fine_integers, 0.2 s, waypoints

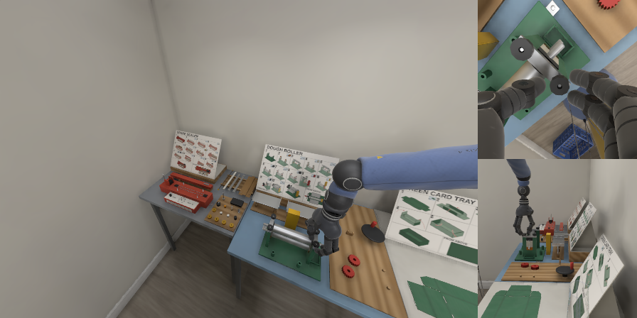R 590 -110 175, 0 0 -100, -72 -69 0, 29, tips 0 -27 177, 15 24 178, -15 25 178. Base. Camera 138 32 828, 75 35 -56, 42 -91 0
58990,-10951,17545,-28849,12381,37,2870,0,-2657,17696,1517,2445,17769,-1517,2481,17803,0,0,0

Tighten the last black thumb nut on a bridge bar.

58829,-10961,17520,-30816,5977,62,2910,0,-2675,17698,1517,2541,17764,-1517,2513,17798,-2,0,0
